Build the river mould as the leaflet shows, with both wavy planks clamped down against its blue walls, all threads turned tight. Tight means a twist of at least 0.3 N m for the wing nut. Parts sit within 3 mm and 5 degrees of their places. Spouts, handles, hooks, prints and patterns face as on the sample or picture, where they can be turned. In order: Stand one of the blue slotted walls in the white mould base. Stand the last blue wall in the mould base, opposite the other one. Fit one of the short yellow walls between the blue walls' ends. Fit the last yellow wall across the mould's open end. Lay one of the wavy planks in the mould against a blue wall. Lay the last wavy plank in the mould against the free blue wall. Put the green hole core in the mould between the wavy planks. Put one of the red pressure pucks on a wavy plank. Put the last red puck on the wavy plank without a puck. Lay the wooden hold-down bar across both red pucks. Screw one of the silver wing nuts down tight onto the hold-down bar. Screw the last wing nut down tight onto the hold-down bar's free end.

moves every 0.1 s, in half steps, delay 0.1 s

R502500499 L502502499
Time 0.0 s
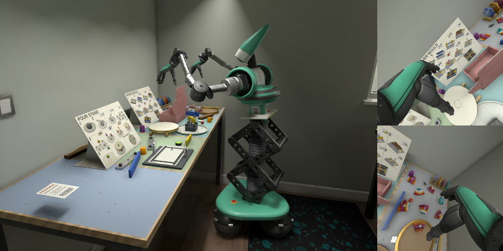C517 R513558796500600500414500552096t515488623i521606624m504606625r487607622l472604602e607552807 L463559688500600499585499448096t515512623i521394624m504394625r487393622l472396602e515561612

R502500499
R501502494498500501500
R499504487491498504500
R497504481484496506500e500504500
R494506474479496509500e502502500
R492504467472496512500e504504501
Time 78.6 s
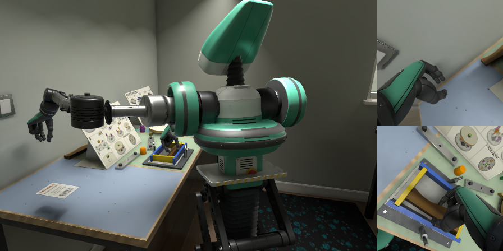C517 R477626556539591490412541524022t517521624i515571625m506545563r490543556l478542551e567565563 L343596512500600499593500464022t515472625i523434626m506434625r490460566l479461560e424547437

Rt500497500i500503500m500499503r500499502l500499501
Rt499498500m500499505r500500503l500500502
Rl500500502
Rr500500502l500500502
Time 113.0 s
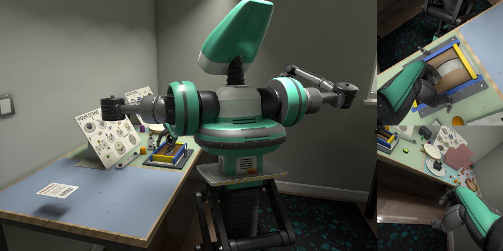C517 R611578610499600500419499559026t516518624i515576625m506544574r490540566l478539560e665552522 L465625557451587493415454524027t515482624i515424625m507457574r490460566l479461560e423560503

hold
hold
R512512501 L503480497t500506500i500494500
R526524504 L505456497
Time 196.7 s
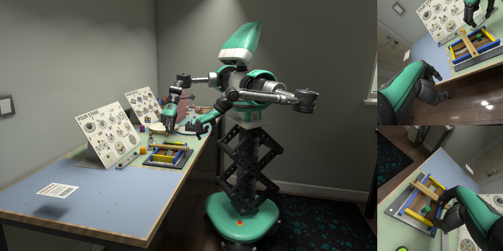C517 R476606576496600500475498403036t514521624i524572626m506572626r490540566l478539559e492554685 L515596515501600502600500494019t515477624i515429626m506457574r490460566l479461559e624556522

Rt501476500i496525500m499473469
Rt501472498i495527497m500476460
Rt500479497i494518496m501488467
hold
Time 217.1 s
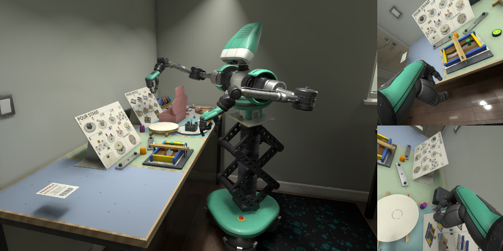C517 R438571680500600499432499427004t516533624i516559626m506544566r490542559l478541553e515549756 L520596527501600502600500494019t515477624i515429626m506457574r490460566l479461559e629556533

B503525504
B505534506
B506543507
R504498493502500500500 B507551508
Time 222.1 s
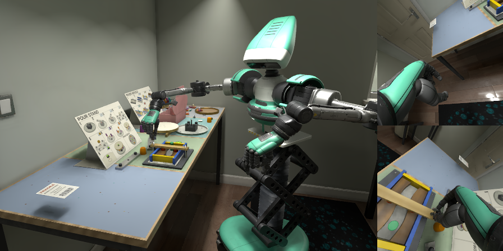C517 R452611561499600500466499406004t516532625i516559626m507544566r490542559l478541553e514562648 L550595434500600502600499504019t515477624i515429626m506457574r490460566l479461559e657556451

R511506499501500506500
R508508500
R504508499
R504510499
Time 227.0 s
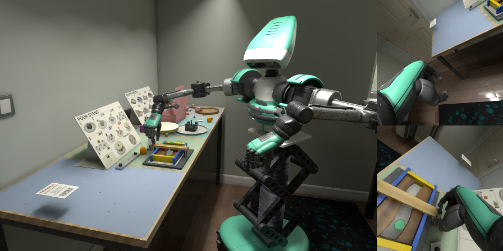C517 R454616561500600499466500406019t515522625i516567625m507544574r490540566l478539559e515564649 L550595434500600502600499504019t515477624i515429626m506457574r490460566l479461559e657556451

R477500536t499501500i498506501
R495500544
R514502543i498502500
R533502533i499499499
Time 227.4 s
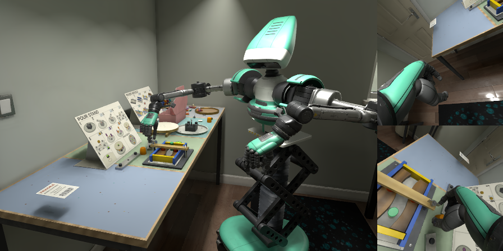C517 R450616568500600499466499406022t515522625i515576626m507544574r490540566l478539559e516564650 L550595434500600502600500504019t515477624i515429626m506457574r490460566l479461559e657556451

R543502517i499496499
R548502495i501493499e513492524
R545502474i501492499
R538502454i501493499
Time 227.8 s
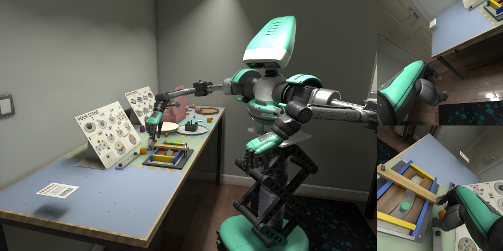C517 R457616571500600499465499406021t515522625i514573625m507544574r490540566l478539559e520563658 L550595435501600502600499504019t515477624i515429626m506457574r490460566l479461559e657556451

R514502450i501498500
R491502452i500502501
R471504468i500504501
R460502488i500506501
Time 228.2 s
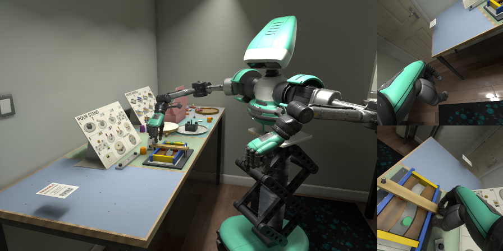C517 R458616562500600499466499406017t515522625i515566625m507544574r490540566l478539559e517563653 L550595434500600502600500504019t515477624i515429626m506457574r490460566l479461559e657556451

R461500509i500506501
R469500527i499507501
R485500537
R504502542i498504500
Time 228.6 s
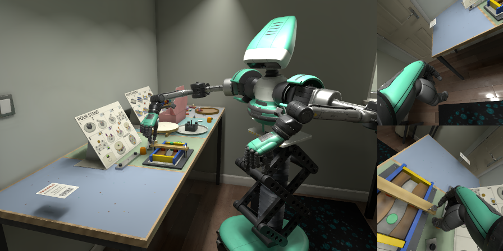C517 R450616565500600499466499406021t515522625i516572626m507544574r490540566l478539559e515564648 L550595434500600502600500504019t515477624i515429626m506457574r490460566l479461559e657556451

R522502536
R536502523i499498500
R536502511i500495500
Ri501493500
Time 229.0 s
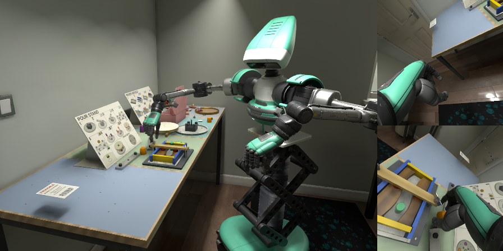C517 R453616571499600499465499406024t515522625i513579626m507544574r490540566l478539559e518564655 L550595434500600502600499504019t515477624i515429626m506457574r490460566l479461559e657556451

R517502498i502492499
Ri502491499
Ri502490499
Ri502491499
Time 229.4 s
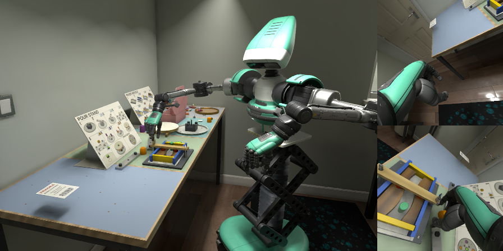C517 R455616571500600499465499406021t515522625i514573625m507544574r490540566l478539559e519564657 L550595434501600502600499504019t515477624i515429626m506457574r490460566l479461559e657556451

Ri502494499
hold
hold
R512502495i501497500
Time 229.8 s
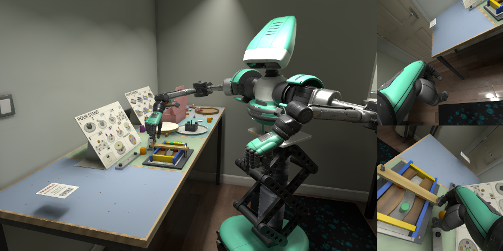C517 R455616571500600499465499406019t515522625i515569625m507544574r490540566l478539559e519564657 L550595434500600502600499504019t515477624i515429626m506457574r490460566l479461559e657556451

R518500494
R520502493i501498500
R519502490i501499500
R517502488
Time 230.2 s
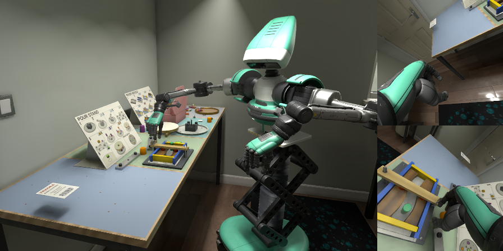C517 R457616571500600499465499406018t515522625i515567625m507544574r490540566l478539559e520564657 L550595434500600502600499504019t515477624i515429626m506457574r490460566l479461559e657556451

R516502485i500502501e499496498
R514502485i500503501
R512502484i500505501
R508502483
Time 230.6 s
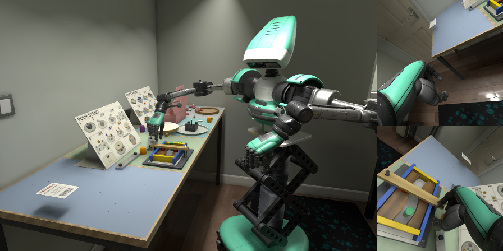C517 R458616569500600499465499406018t515522625i516567625m507544574r490540566l478539559e519563657 L550595434500600502600500504019t515477624i515429626m506457574r490460566l479461559e657556451

R506502483i500506501
R506502483
R504502483i500507501
R500502484
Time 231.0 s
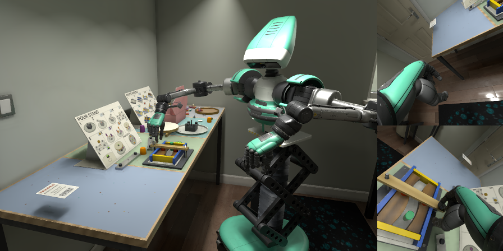C517 R459616566500600499466499406018t515523625i516568626m507544574r490540566l478539559e518563655 L550595434500600502600500504019t515477624i515429626m506457574r490460566l479461559e657556451

R498500485i499507500
R497500487
R495500486
R495502488
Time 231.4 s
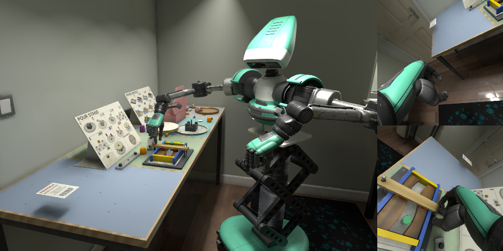C517 R458616564500600499466499406020t515523625i516572625m507544574r490540566l478539559e517564653 L550595434500600502600500504019t515477624i515429626m506457574r490460566l479461559e657556451

R492500492
R491500494i499503500
R491500496
R491502496i499502500
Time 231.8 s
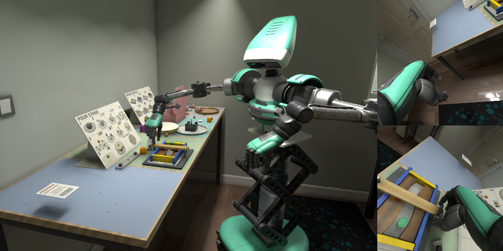C517 R456616562500600499466499406021t515523625i515573625m507544574r490540566l478539559e516564651 L550595434500600502600500504019t515477624i515429626m506457574r490460566l479461559e657556451

R490500498i499502500
R490500500
R491500502i499501500
R491502504
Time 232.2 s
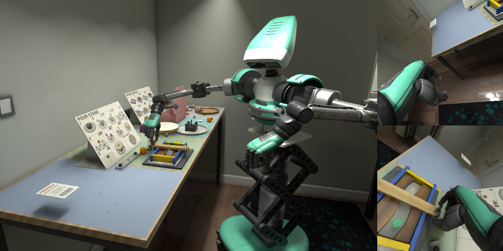C517 R453616562500600499466499406021t515522625i515573625m507544574r490540566l478539559e515564649 L550595434500600502600500504019t515477624i515429626m506457574r490460566l479461559e657556451

R492502506
R494500507i499501500
R494500509
R494500509
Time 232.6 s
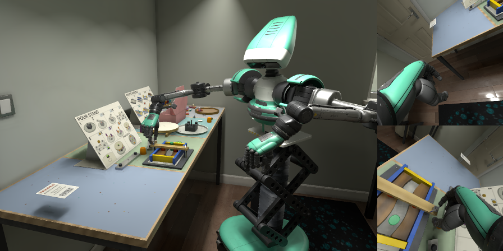C517 R452616563500600499466499406021t515522625i515572625m507544574r490540566l478539559e515564649 L550595434500600502600500504019t515477624i515429626m506457574r490460566l479461559e657556451

R495500511i499500501
R497502512
R499502512i499499500
R501502513
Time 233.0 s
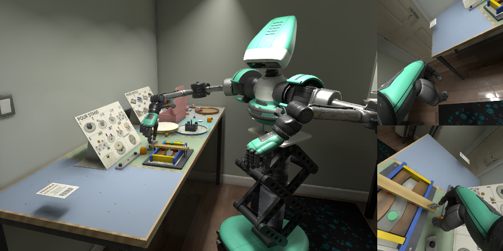C517 R450616565500600499466499406021t515522625i515573626m507544574r490540566l478539559e515565649 L550595434500600502600500504019t515477624i515429626m506457574r490460566l479461559e657556451

R503502513i500498499
R505502514
R507500514i500496500
R509500513i500496500
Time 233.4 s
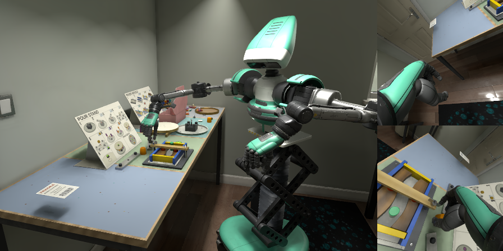C517 R450616568500600499466499406021t515522625i515574626m507544574r490540566l478539559e516565651 L550595434500600502600500504019t515477624i515429626m506457574r490460566l479461559e657556451

R511502513i500495500
R512502511i500493499
R514502510i501492499
R517502508
